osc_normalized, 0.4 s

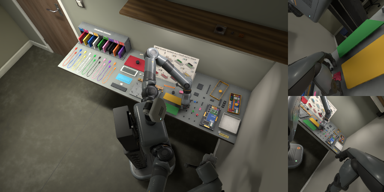R 276 -317 1179, -4 -24 -97, 65 73 -21, 96, tips 17 -13 122, 29 106 123, 6 107 125, -18 107 121. L 369 211 811, 16 -13 -98, 47 88 -4, 26, tips 17 -17 108, 27 -76 109, 6 -44 75, -13 -40 67. Base. Camera 14 -427 2304, 2 48 -88, 98 -19 -8

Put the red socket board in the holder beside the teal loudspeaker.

[0.000, 0.000, 0.000, 0.000, 0.000, 0.000, -1.00, 0.000, 0.000, 0.000, 0.000, 0.000, 0.000, 0.000, 0.000, 0.000, 0.000, 0.000, 0.000, 0.000, -0.001, -0.003, 0.000, 0.000, 0.000, 0.45, 0.000, 0.000, 0.000, 0.000, 0.000, 0.000, 0.000, 0.000, 0.000, 0.000, 0.000, 0.000, 0.000, 0.000, 0.000]
